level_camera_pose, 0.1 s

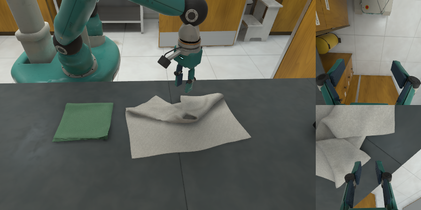R 92 415 540, 0 100 0, -67 0 74, 32. L 17 260 932, 0 100 0, -5 0 100, 96. Camera 1350, 1 69 73, 100 -2 0
R523604385500600500433500574032 L504565483500600500495500600096

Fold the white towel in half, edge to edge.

hold
